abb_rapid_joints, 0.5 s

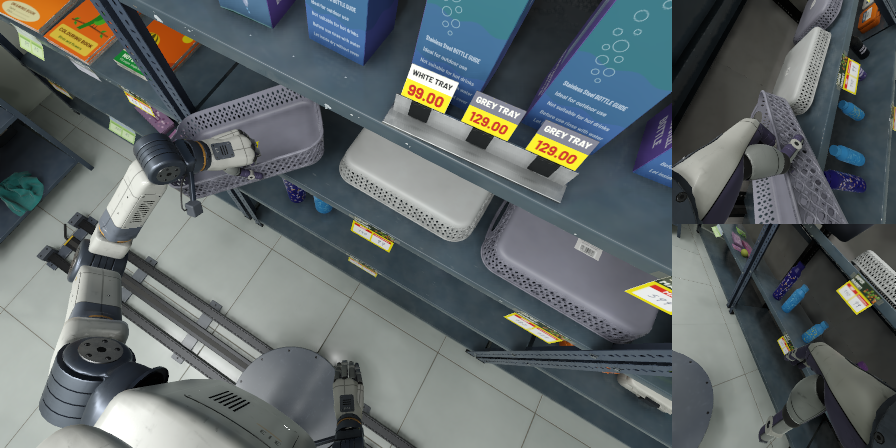R joints -48 27 -23 126 -9 -31 7, 196 -128 682, 10 1 -99, 84 54 9, 96, tips 15 -12 123, 21 106 124, 4 106 125, -13 107 122, -28 104 102. L joints 25 47 -3 119 60 -80 -22, 543 299 1027, 35 12 -93, -68 71 -17, 0, tips 53 -62 109, 19 -36 117, 5 -42 121, -12 -47 119, -27 -52 109. Torso joints 700. Base. Camera 276 -83 1767, 29 17 -94, 47 -88 -2
T_ROB_R: MoveAbsJ [-48.4,26.6,-23.3,126.1,-9.2,-30.6,6.8], vmax, fine, tool0;
T_ROB_R: g_MoveTo 96.0;
T_ROB_R: Set_thumb [14.9,-12.1,123.1];
T_ROB_R: Set_index [21.1,105.7,124.2];
T_ROB_R: Set_middle [4.0,106.3,125.3];
T_ROB_R: Set_ring [-12.5,106.7,121.6];
T_ROB_R: Set_little [-28.1,104.4,102.2];
T_ROB_L: MoveAbsJ [25.2,47.2,-3.3,118.9,59.6,-79.5,-21.7], vmax, fine, tool0;
T_ROB_L: g_MoveTo 0.0;
T_ROB_L: Set_thumb [52.7,-62.1,109.1];
T_ROB_L: Set_index [19.4,-35.8,117.3];
T_ROB_L: Set_middle [5.0,-42.4,121.0];
T_ROB_L: Set_ring [-11.7,-47.0,119.4];
T_ROB_L: Set_little [-27.2,-51.6,108.8];
Set_torso [699.8];
Set_base [0.0,0.0,0.0];

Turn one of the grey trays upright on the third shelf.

T_ROB_R: MoveAbsJ [-48.4,26.6,-23.3,126.1,-9.1,-30.6,6.8], vmax, fine, tool0;
T_ROB_L: MoveAbsJ [25.1,47.2,-3.6,119.8,59.5,-79.0,-22.8], vmax, fine, tool0;
T_ROB_L: g_MoveTo 0.2;
T_ROB_L: Set_thumb [22.2,-67.4,111.7];
T_ROB_L: Set_index [19.6,-37.0,117.5];
